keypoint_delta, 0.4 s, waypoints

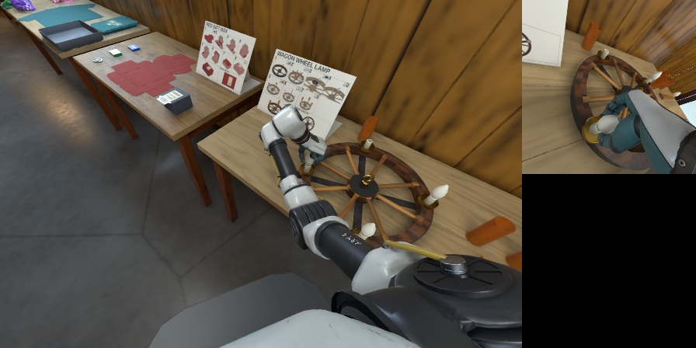R 184 591 540, -1 100 0, 99 1 11, 33, tips 16 22 124, 24 69 125, 6 70 126, -10 42 56, -22 41 51. Base. Camera 1503, 0 78 62, 100 0 0

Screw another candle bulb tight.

R500500500522501457480501541t500499500i500503500m500503500r500498504l500499505 B500500500
